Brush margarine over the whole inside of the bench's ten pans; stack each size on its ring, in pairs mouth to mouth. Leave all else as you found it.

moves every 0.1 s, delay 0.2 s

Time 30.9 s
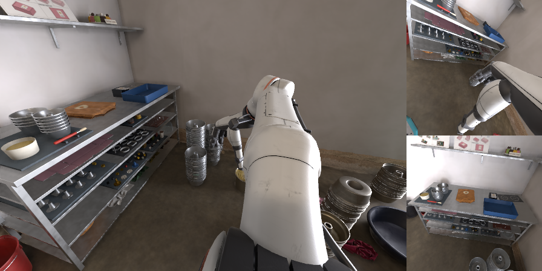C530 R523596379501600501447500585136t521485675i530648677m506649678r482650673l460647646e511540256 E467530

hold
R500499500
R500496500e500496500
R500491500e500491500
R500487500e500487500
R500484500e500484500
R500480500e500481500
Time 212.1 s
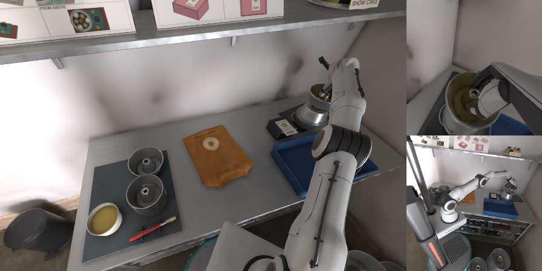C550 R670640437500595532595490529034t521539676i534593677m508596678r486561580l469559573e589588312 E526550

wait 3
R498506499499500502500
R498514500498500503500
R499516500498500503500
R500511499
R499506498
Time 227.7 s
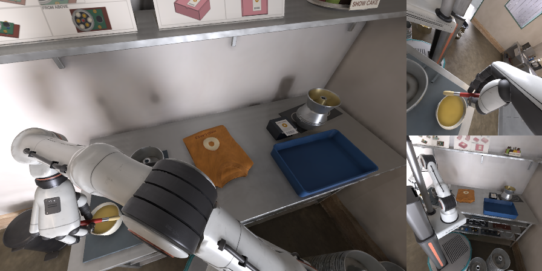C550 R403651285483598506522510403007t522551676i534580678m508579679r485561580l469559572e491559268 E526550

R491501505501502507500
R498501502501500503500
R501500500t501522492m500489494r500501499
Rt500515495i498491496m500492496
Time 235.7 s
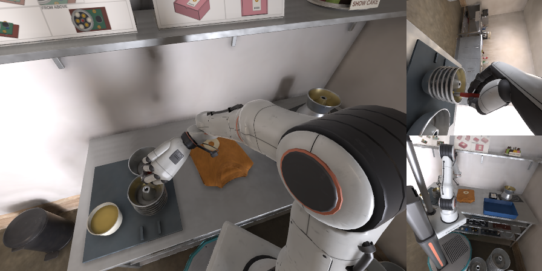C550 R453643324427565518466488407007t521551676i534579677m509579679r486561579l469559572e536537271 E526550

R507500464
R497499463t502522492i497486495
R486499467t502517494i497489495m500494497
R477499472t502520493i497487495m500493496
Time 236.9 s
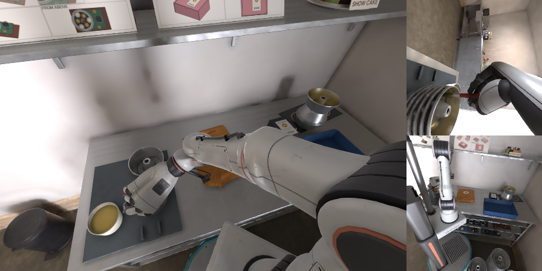C550 R443643301427566519466489407007t520551675i534579677m510580679r486561579l469559572e539533255 E526550

hold
R500499500t504516495m499493497
hold
hold
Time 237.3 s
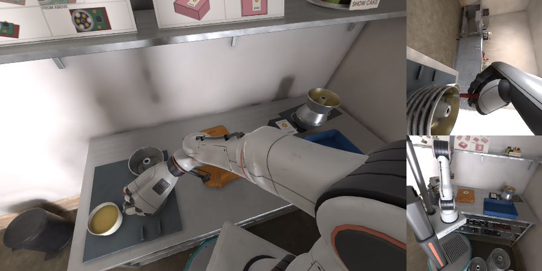C550 R443643301427566519466489407008t519550676i533579677m509580679r486561579l469559572e539533256 E526550

hold
R488500508
R475500517
R475500526t504518494
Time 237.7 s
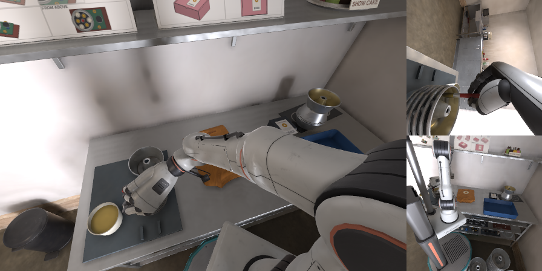C550 R442643301427566519466489407008t520550676i533579677m509580679r486561579l469559572e539533256 E526550

R485499532t505521493i498488495m499491496
R498498535t505523492i498486494m499490495
R507499535t504522493i498487495m499491496
R518499530t504516495i497490496m500494497
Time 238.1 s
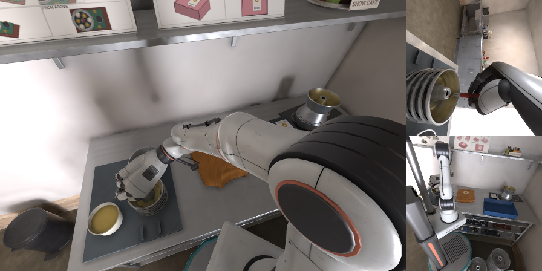C550 R433644313427566518466489407007t520551676i533579677m509579679r486561579l469559572e532536265 E526550

R526499525
R533499515t503519493i497488495m500493496
R536499505t503522492i498486494m499492496
R535499492t503525491i498485494
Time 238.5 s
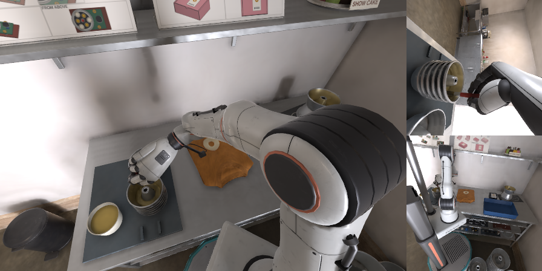C550 R442643325427566518466488407008t521550676i533580677m509578679r486561579l469559572e532539272 E526550

R530499482i497485494
R517497475
R503494473
R493493478
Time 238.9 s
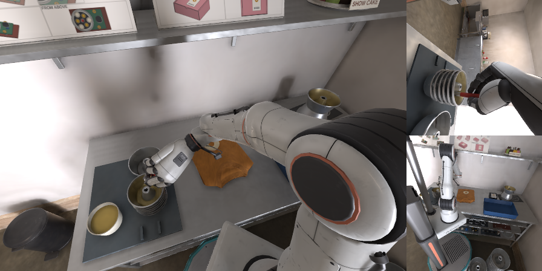C550 R455643322427565519466489407007t521551676i533579677m509578679r486561579l469559572e538536268 E526550

R490492486t503522492i498486494m500493497
R491486494t503520493i498487495m500494497
R495482496t503516495i498489496m500495498
R503489491
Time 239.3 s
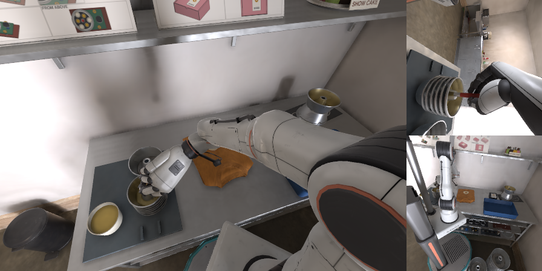C550 R452640314427566519466489407007t520551676i533579677m509579679r486561579l469559572e540534261 E526550

R508501484
R502509480
R491512481
R484508491
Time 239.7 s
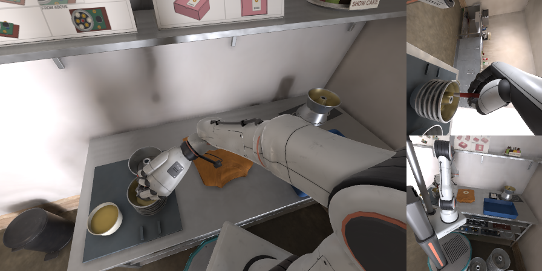C550 R453638309427566519466489407007t520551676i533579677m509580679r486561579l469559572e542533256 E526550

R484501502t503519494i497487495m500493497
R491490507t503522492i497486494m500491496
R497483506t504524491i497485494m499490495
R493489498t503521493i497486495m499492497
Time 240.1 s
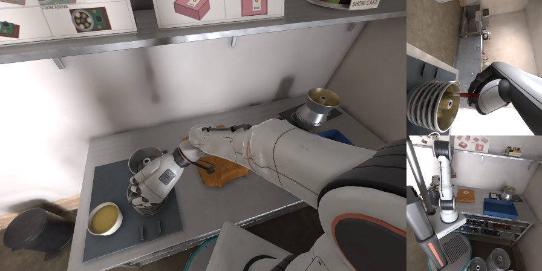C550 R447640307427566519466489407007t520551676i533579677m509579679r486561579l469559572e540533256 E526550

R485501492t503516495i498489496m499495498
R481510498t503519494i497487495m500493497
R483512509t503518494i498488495m500494497
R494508516t503520493i497487495m500493496
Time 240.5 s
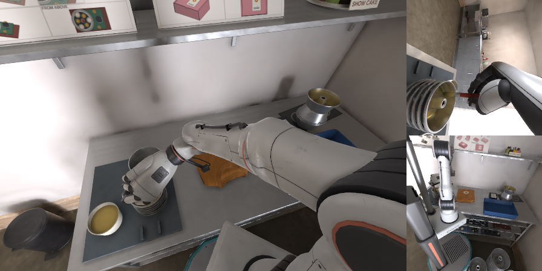C550 R441638306427566519466489407007t520551676i533579677m509579680r486561579l469559572e539533256 E526550

R505500517t504523492i497485494m499491496
R509490511t504521492i497486494m499492496
R507484505t503516495i498489496m500495498
R499490508t503519493i498487495m500494497
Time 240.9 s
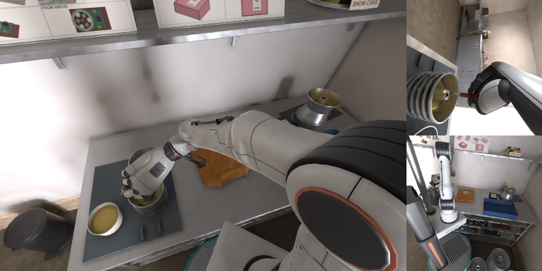C550 R439640312427566519466489407007t520551676i533579677m509579679r486561579l469559572e536535262 E526550

R493500515t503522493i498486495m500493497
R499510519t503525491i497484494m499492496
R510512518t502518494i497488495m499495498
R518508508t502516495
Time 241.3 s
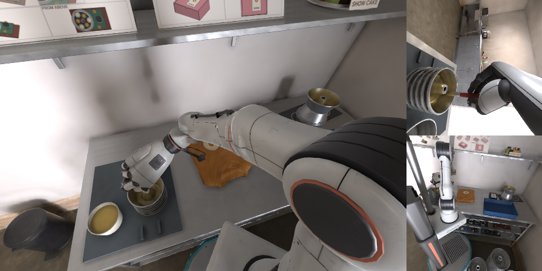C550 R439637317427566519466489407007t521551676i533579677m510579679r486561579l469559572e535535264 E526550

R519501497
R512490491t503519494i498487495m500494497
R505481493t503518494i498488495m500495497
R500477501t503517495i498489496
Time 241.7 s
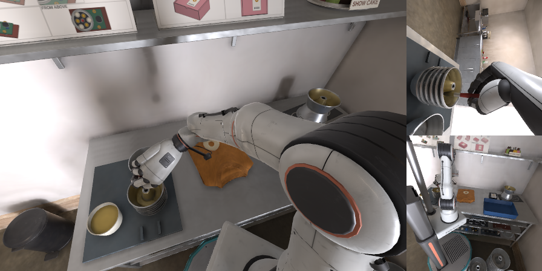C550 R444640320427566518466489407007t520550676i533579677m509579679r486561579l469559572e536536267 E526550

R499478508t503518494i498488496
R500486507t504521493i498487495m500493497
Rt503517495i498489496m500495498
Rt503518494i497488495m500494498
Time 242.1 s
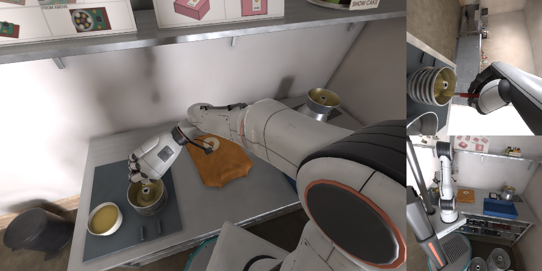C550 R445631321427566519466489407007t520550676i533579677m509579679r486561579l469559572e538534262 E526550

Rt503517495i497489496m499495498
R500497500
R497486499500502501500
R492475498499505501500
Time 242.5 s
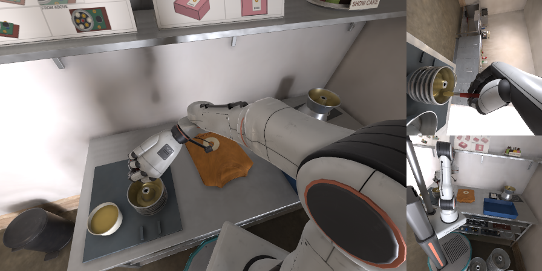C550 R445631321427566519466489407008t520550676i533579677m509579680r486561579l469559572e538534262 E526550

R479479496496512502500
R467492495494519503500
R463501494492525503500t503519493i498487495m500493497
R466505495491527503500t504522492i497486494m500492496
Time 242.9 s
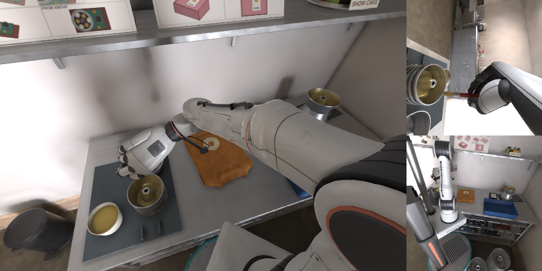C550 R438623321429565526454484412008t520551676i533579677m509579680r486561579l469559572e539533257 E526550

R471509495490527501500t504525491i497484494m500491496
R475513495489527499500
R479516494489526497500
R481518492490523495500i497485493
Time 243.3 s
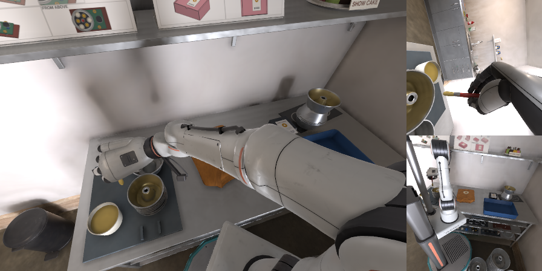C550 R424626321442570541425473440007t520551676i533579677m510579679r486561579l469559572e540532251 E526550

R483520490491522493500
R484520489492521492500
R484518488492520491500
R485515489493520491500
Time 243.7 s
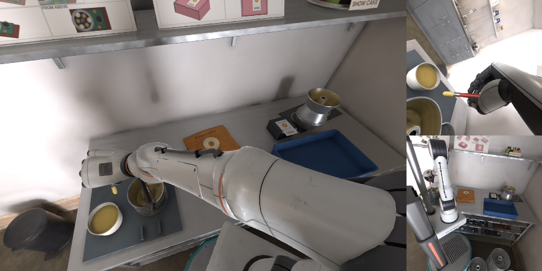C550 R416635318464581546407474474007t520551676i533579677m510579679r486561579l469559572e538532249 E526550

R486512490494520491500
R486510490495520491500
R486506491495521492500
R486504492495523493500
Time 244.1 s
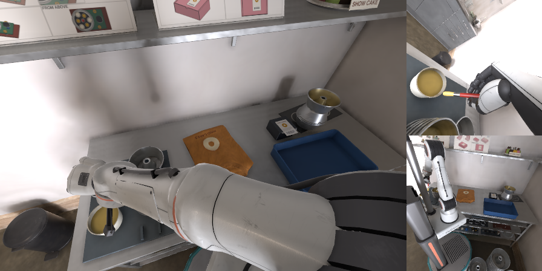C550 R411643313490589544401486506007t520551676i533579677m510579679r486561579l469559572e531533249 E526550

R488505492493524493500
R489507491492524492500
R491508489491522493500
R493508488491518494500
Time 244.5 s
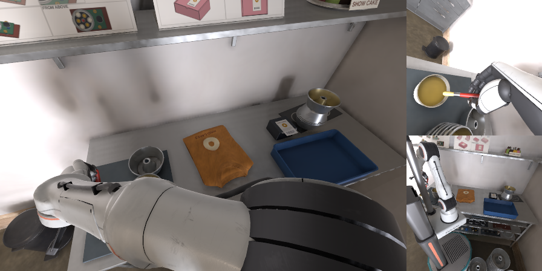C550 R406646309514593532409500541007t520551676i533579677m510579679r486561579l469559572e519537250 E526550

R496507489492513496500
R497505491493509497500
R499502495
hold
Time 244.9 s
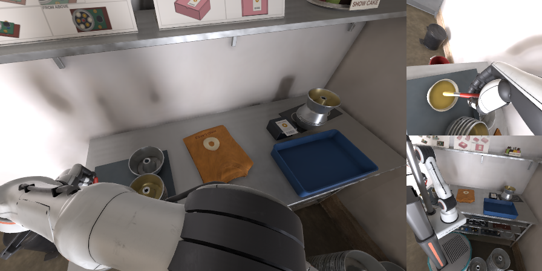C550 R404650303528595515422513561007t520551676i533579677m510579679r486561579l469559572e507542252 E526550

R502500500500500500500t504518494i497488495m499495497
Rt504516495i498489496
hold
hold
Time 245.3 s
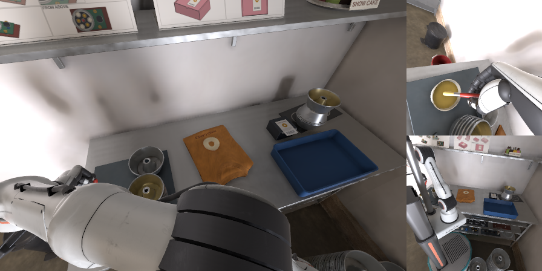C550 R403650302529595512424515563007t520551676i533579677m510579679r486561579l469559572e505543252 E526550

hold
hold
R502498501
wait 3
R499513498
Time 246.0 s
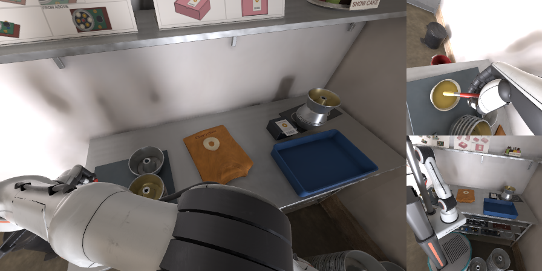C550 R403650303529595512424515563007t521551676i534579677m509579679r486561579l469559572e505543252 E526550

R498526497500500499500
R499526499t503518494i497487495
R502517504
R505508513t504521493i497486495m500493497
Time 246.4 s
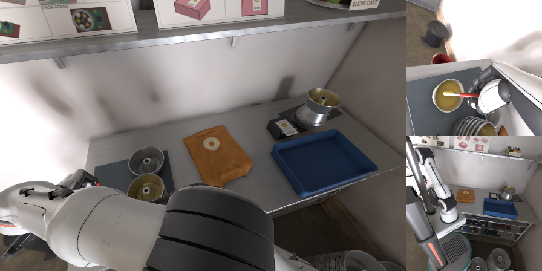C550 R403657302530594512424517563007t521551676i534579677m509579679r486561579l469559572e503545253 E526550

R507503520t504519493i497487495
R507500522t504516494i497488495m499494497
R507499522t505519494i497487495m499492497
R506499520t505522493i497486495m499491496
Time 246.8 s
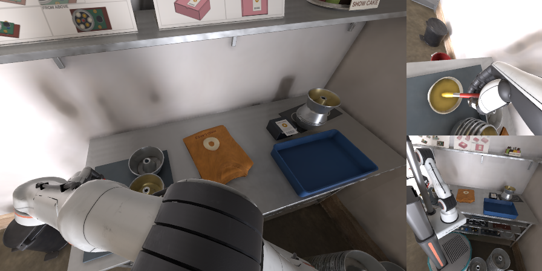C550 R404661308530595512424517563007t520551676i533579677m510580680r486561579l469559572e501547255 E526550

R505497517t506524491i497485494m499490495
R503489508
R502479502
R502473504503502499500
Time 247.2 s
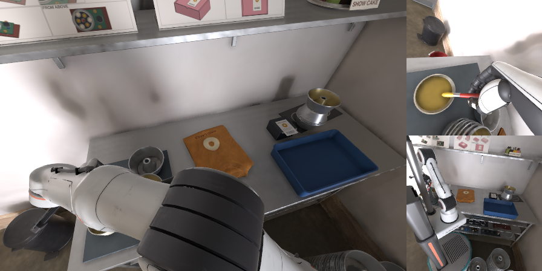C550 R406660316530595511424517563007t520551675i533579677m509580680r486561579l469559572e502547258 E526550

R505474513504505497500t504517494i498487495m500494497
R508479526505508494500
R511483536508511492500t505520493i497486494m500492496
R512487540510513491500t505523492i497485494m499491496
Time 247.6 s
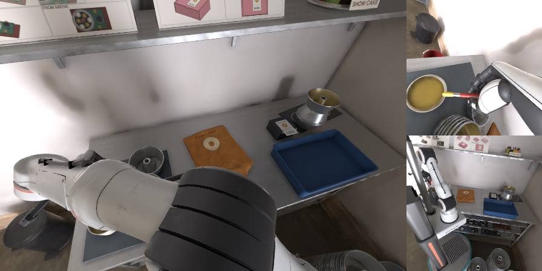C550 R407649320533593514428516567007t520551675i533579677m509580679r486561579l469559572e504545257 E526550

R512490540510513491500t505524492
R512493541511513491500
R512495540512513491500t505524491
R513497539512514491500
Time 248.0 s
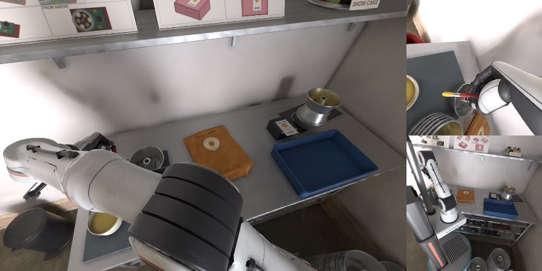C550 R413644337547586517444514582007t520551675i534579677m509579679r486561579l469559572e498551262 E526550

R514498538512514492500
R515499537513513493500i496484493
R516499536513512493500
R516501532512511493500
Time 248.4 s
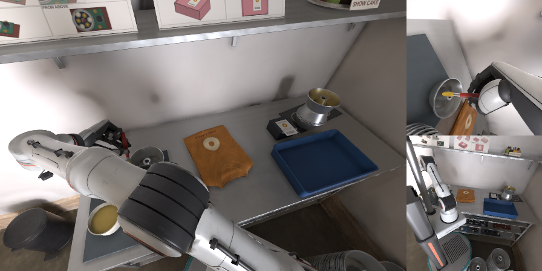C550 R420642354561577519464505593007t520551675i534579677m509579679r486561579l469559572e489562268 E526550

R514502527510510494500
R511502519508507496500
R508501513506505497500
R505500506t505521493i497485494m500492496
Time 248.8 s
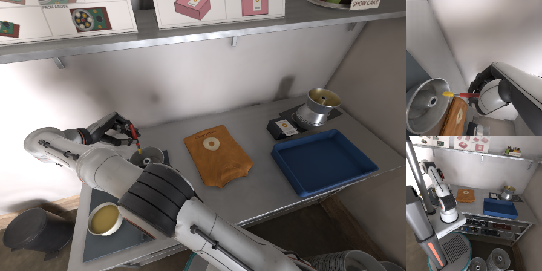C550 R425642366569570520478494597007t520551675i533579677m509579679r486561579l469559572e482573274 E526550

Rt504516495i498488495m500494497
hold
hold
hold
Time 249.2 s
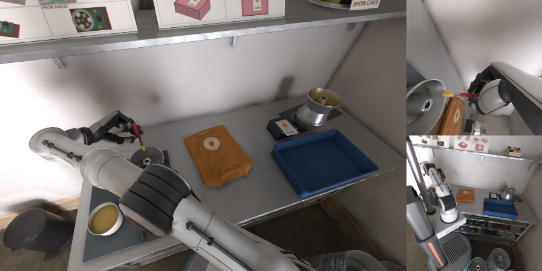C550 R427642369572567520483489598007t520551676i533579677m509579679r486561579l469559572e481577276 E526550

hold
R501500499
hold
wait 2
R501513501501501500500
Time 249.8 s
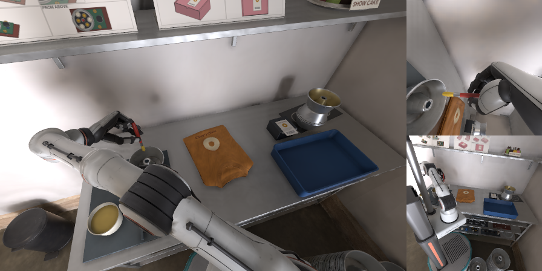C550 R427642369572567520482489598007t520551676i533579677m509579679r486561579l469559572e480577276 E526550

R499525503
R493528510t504518494
R485519514
R481511507500500500500t504516495
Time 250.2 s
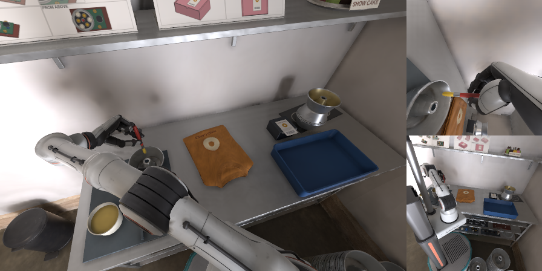C550 R426649370572566520483489598007t520551676i533579677m509579679r486561579l469559572e479581277 E526550

R480503496
R480499488
R481499475t504519494i497487495m500493497
R483500463t505522492i497486494m500492496
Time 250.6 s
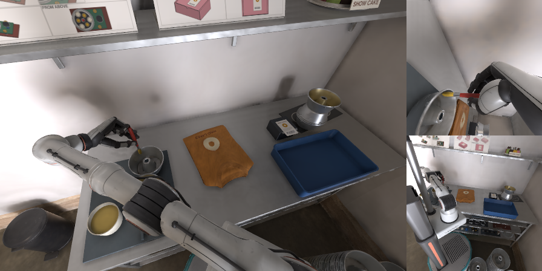C550 R419653372572566519484489598007t520551676i533579677m509579679r486561579l469559572e473598280 E526550

R490499461t505524491i497485494m499491495
R501499467
R507499471m499491496
R512498472
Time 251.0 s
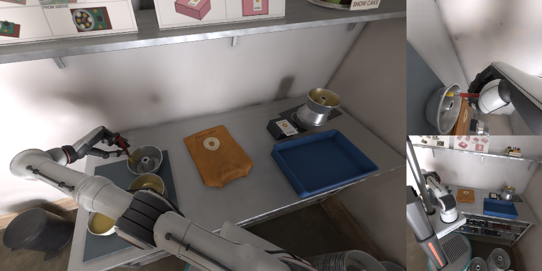C550 R411653358572566521483488598007t521551675i533579677m509579679r486561579l469559572e470601274 E526550

R519499471
R526499471
R535499477
R543499483
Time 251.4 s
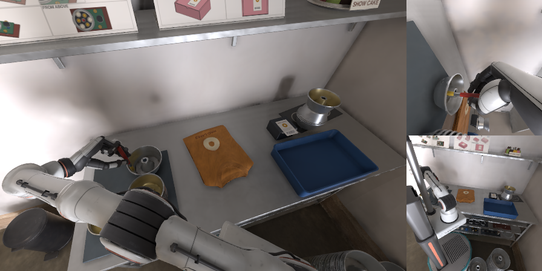C550 R416653347572566521483488598007t521551675i534579677m509579679r486561579l469559572e473584267 E526550

R548498496
R548499508
R544499522
R537499532
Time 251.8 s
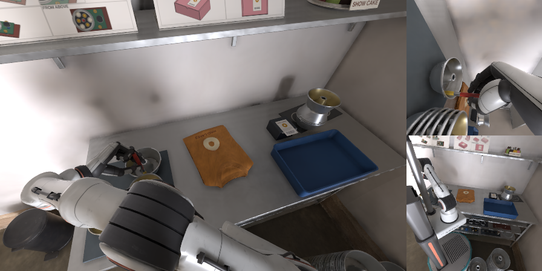C550 R432653340572567521483488598007t521551675i534580677m509579679r486561579l469559572e483565263 E526550

R526499541
R514500546
R499500548
R487500545
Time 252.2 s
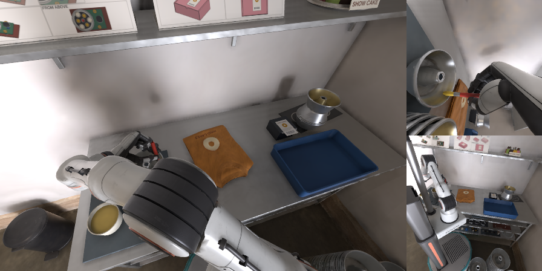C550 R448653356572567520484489598007t521551675i534579677m509579679r486561579l469559572e491559268 E526550

R474499539
R466499530
R462499518
R462499507
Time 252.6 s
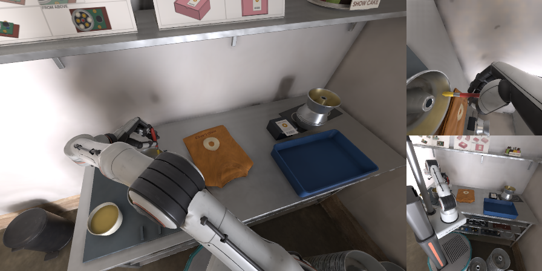C550 R443654372572566519484490598007t521551675i534579677m509579680r486561579l469559572e487569278 E526550

R463499499
R469500492
R474500487
R476499485t504520493m500492496
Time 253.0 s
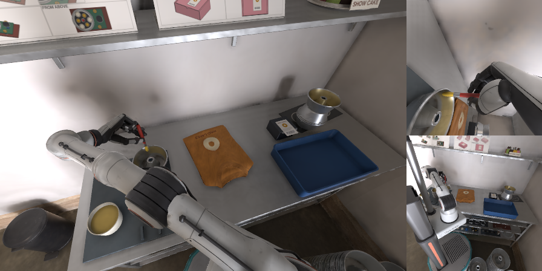C550 R425653377572566519484489598007t521551675i534579677m509579680r486561579l469559572e477589281 E526550

R477499477t503515496i497488496m500494497
R480500465t504518494i497487495m499493496
R486500461t504517495i497488495m499494497
R497500466t504519494i497487495m499494497
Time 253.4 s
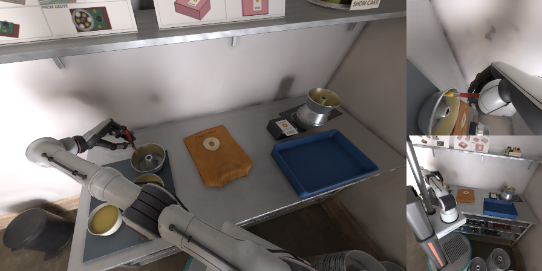C550 R416653370572566520484489598007t521551676i533579677m510579680r486561579l469559572e471604279 E526550

R505502471t504522492i497486494m500492496
R509502473t504525491i497485494m500491496
R514502474
R521502473m499492496
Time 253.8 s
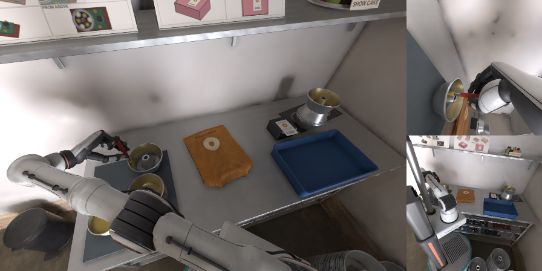C550 R412654355572566521483488598007t521551676i533579677m509579679r486561579l469559572e470595272 E526550

R529503474t504524491
R538504479
R539504486
R525502494
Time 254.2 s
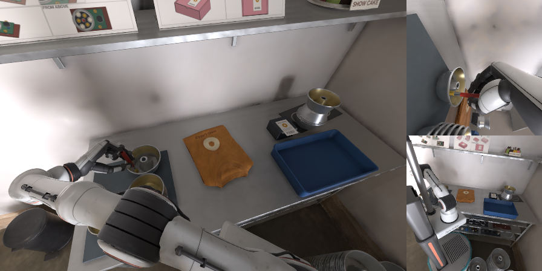C550 R422656343572566521483488598007t521551676i532580677m509578679r486561579l469559572e475578266 E526550

hold
Rt503523492
Rt502516495i498488495m500496498
R507499502
